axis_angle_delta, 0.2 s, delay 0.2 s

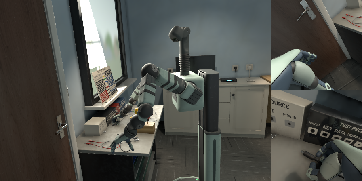R 609 -360 -2, 27 43 -86, 85 -53 0, 9, tips 15 24 91, 15 55 92, 5 36 62, -8 33 56. L 481 381 191, -3 -17 -99, -99 17 0, 81, tips 13 10 103, 18 -89 104, 3 -90 105, -11 -90 102. Base. Camera 385 1309 739, 0 -97 -25, -100 2 -8

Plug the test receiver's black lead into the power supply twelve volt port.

right position: -0.1 0.0 -0.4; rotation: -0.94 0.34 0.01 0.5; gripper: 0.2; thumb: 0.0 0.3 0.0; index: 0.1 -0.6 0.0; middle: 0.0 0.1 0.0; ring: 0.0 0.0 0.1
left position: 0.0 0.0 0.0
base: 0.0 0.0 0.0
